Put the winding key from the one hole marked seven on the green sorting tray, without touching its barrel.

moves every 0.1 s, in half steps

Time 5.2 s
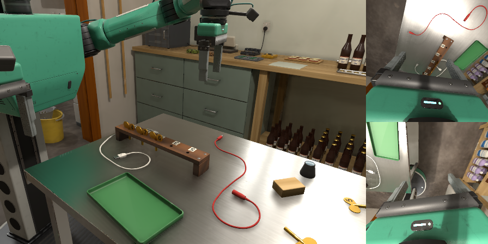C523 R426549345500600500461500408110e338508318 L518537426500600500461500408110e491494515

R499498503 L499498503500500500494
L486504502500502500500
L468512501500504500491
L446520502500508500500
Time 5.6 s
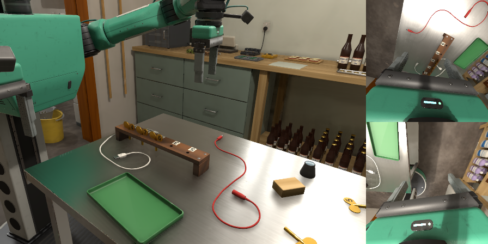C523 R426550345500600500461500408110e338508318 L513538426500600501460501409098e491494516

L427528503500512500494
L412534500500514500500e504508509
L405538499498514501495e504510505
L403540500498514501500e503510503
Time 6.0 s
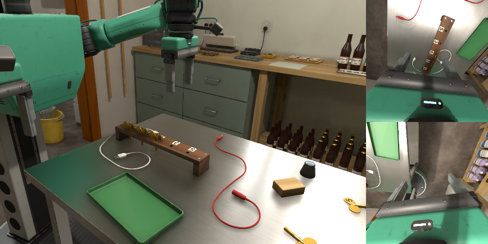C523 R426550345500600500461500408110e338508318 L495546425501600500451500413087e492495519

L403544500501516502494e503512492
L412544500501514502500
L428544500501512502494
L446540502498510501500
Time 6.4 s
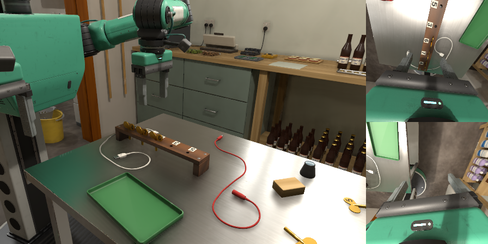C523 R426550345500600500461500408110e338508318 L478556425500600500442500418075e492498518

L461536502500508500500
L477524502500506500500
L490510502
hold
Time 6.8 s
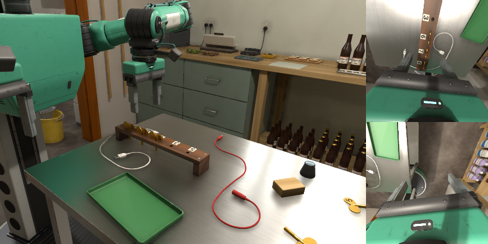C523 R426550345500600500461500408110e338508318 L474560425500600500439500420075e493500516

hold
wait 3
L497496503
hold
hold
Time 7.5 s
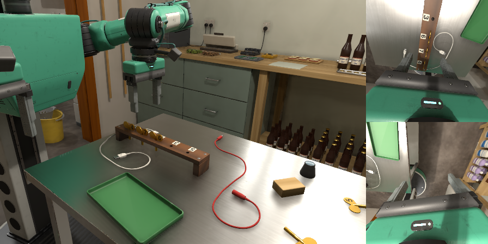C523 R426549345500600500461500408110e338508318 L474560425500600500440500420075e493500516

hold
L499514503500500500487
L499530503498500501475
L499544503
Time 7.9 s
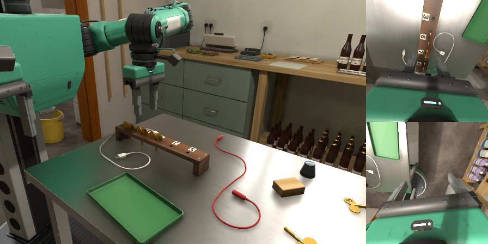C523 R426549345500600500461500408110e338508318 L474563425500600500439500420050e493502517

L499550503500500500487e504522494
L499550503
L498546501500500500487
L499540503
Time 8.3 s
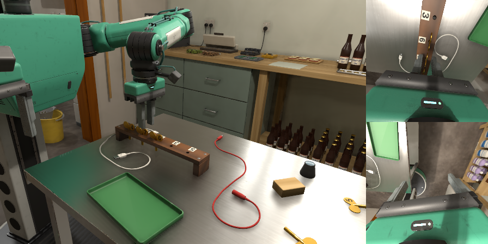C523 R426550345500600500461500408110e338508318 L474575425500600500439500420024e494507516

L499532503
L499524503
L499518503
L499508503
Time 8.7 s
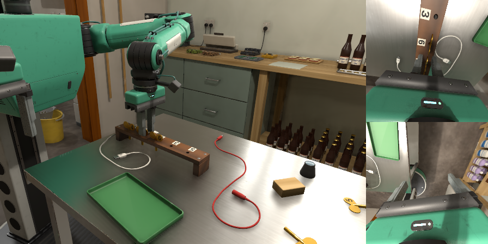C523 R426549345500600500461500408110e338508318 L474580425500600500439500420024e495510515

hold
hold
L499498503498500501476
hold
hold
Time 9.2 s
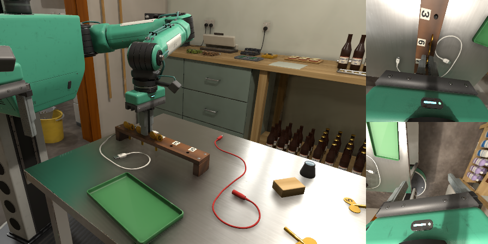C523 R426549345500600500461500408110e338508318 L474580425499600500440499420008e495511516

hold
hold
hold
L499488503
L499474503
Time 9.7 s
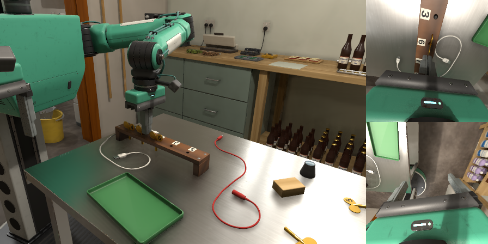C523 R426550345500600500461500408110e338508318 L474578425499600499439499420001e495511516

L499462503
L499454503e495472498
L499448503
L496446502
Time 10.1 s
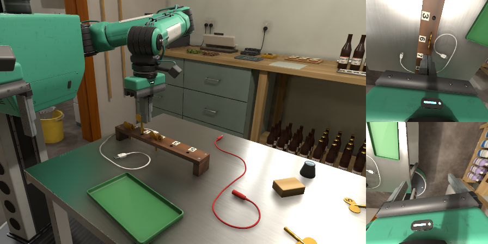C523 R426549345500600500461500408110e338508318 L474569425499600499440499420001e494505516

L499452503
L499460503
L499476503
hold
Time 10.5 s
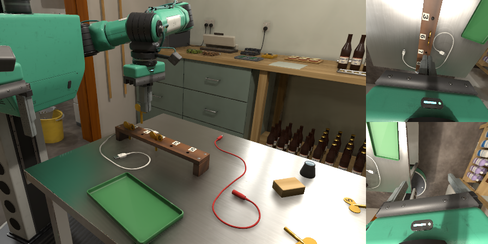C523 R426550345500600500461500408110e338508318 L474562425499600499440499420001e493502517

L499498503
hold
L498498501
L500490489494496501500
L499484474487492501500
L501480458480486505500
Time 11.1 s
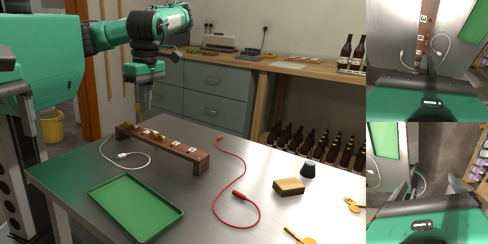C523 R426549345500600500461500408110e338508318 L474561422499600495442495419001e493502516

L500482443475482507500
L502488433473478508500e500514487
L502494427470476507500
L503502424468476508500
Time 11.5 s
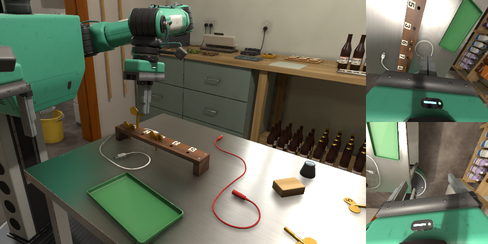C523 R426550345500600500461500408110e338508318 L475558408496597476455477414001e493505513

L502508427468478508500
L504512428468478508500
L504512428468476508500e501532478
L503514428468476508500e500528480
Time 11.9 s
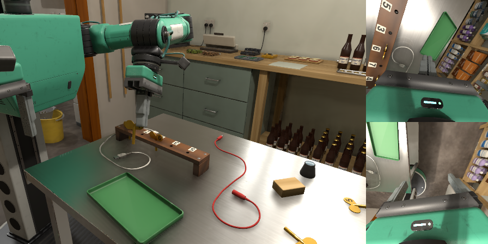C523 R426549345500600500461500408110e338508318 L475560394496590457470458414001e494511509

L503516428468476506500e499532478
L506518431468476506500
L505522434468478508500
L505528438468478508500
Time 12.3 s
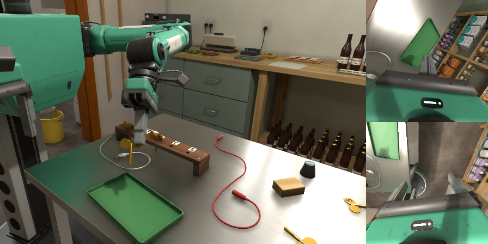C523 R426550345500600500461500408110e338508318 L477565377501577436489436424001e493519504

L506534445468476508500
L504538456472478506500
L504538470476482504500
L502534481480486505500
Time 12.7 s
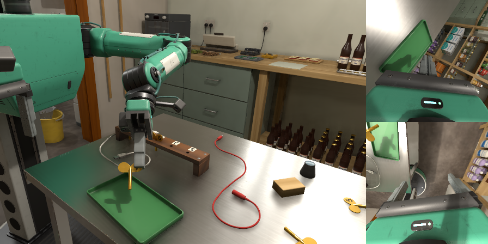C523 R426550345500600500461500408110e338508318 L478573366508563423503423437001e493531501

L500526491484490503500e496544495
L498512496e497524499
L498502501497498499500e498508496
hold
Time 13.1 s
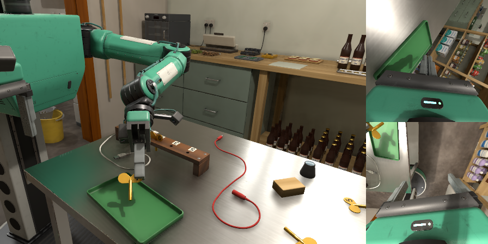C523 R426550345500600500461500408110e338508318 L478577365511558419507418443001e492537501

hold
L497510503
L497522503498500501500
L499526503
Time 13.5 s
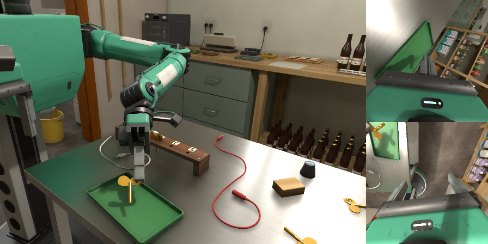C523 R426549345500600500461500408110e338508318 L478579365511558419507418443001e492539501

L500524504
L499522503
L499518503
L499514503
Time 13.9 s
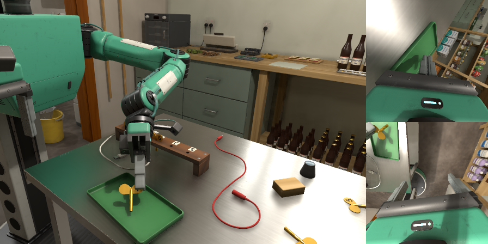C523 R426549345500600500461500408110e338508318 L478583365511557419507418443001e492543501

L499508503
L499502503
hold
hold
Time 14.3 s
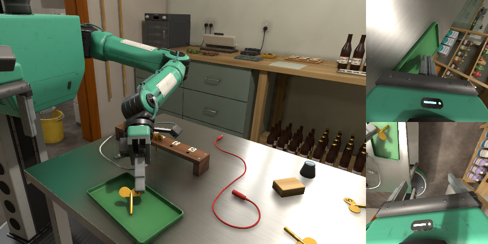C523 R426549345500600500461500408110e338508318 L478585365511557419507418443001e491544501

L499500503501498502513
hold
L499498503500500500500
Le500490496
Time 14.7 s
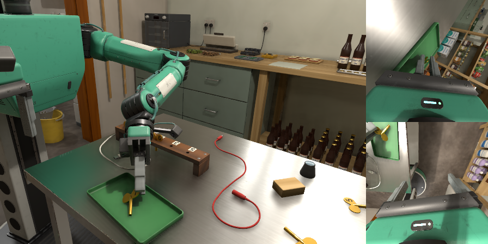C523 R426550345500600500461500408110e338508318 L478586365511558419508418443014e491544501

L499496503500500500510
L499496503
L499498507498500501506
L499498512
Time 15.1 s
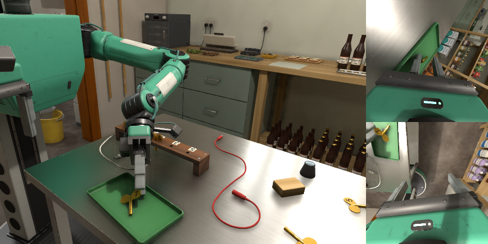C523 R426550345500600500461500408110e338508318 L478585365511557419508418443030e492543501

L497498517
L496496520
L495484522
L496466524
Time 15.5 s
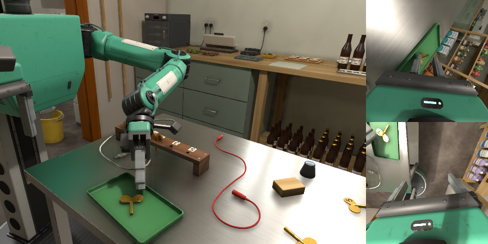C523 R426550345500600500461500408110e338508318 L477583369511557419508418443030e492544505

L494442531e512458521
L495422542
L492412545
L492418545
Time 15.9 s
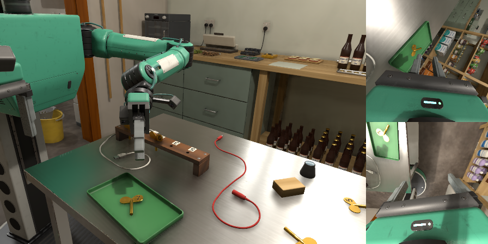C523 R426549345500600500461500408110e338508318 L476568377511557419508418444030e495534511

L492432536e507450525
L495444528e505458520
L496462520
hold
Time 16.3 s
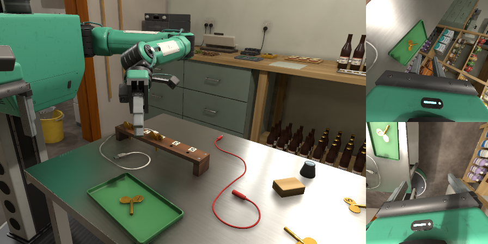C523 R426549345500600500461500408110e338508318 L475558382511557419508418443030e497526517

hold
hold
L499498503
hold
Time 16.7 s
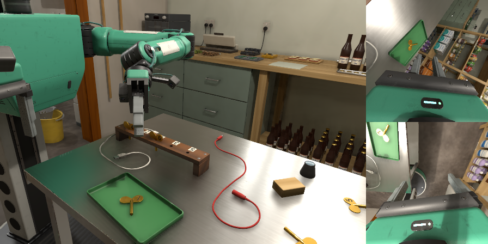C523 R426550345500600500461500408110e338508318 L476558382511557419508418443030e497526517

hold
hold
hold
hold
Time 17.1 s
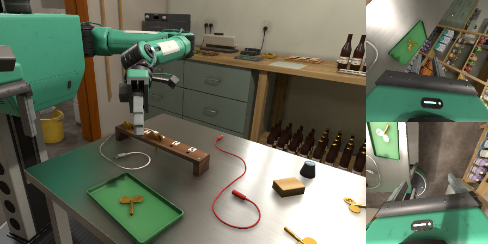C523 R426550345500600500461500408110e338508318 L476558382511557419508418443030e497526517

done
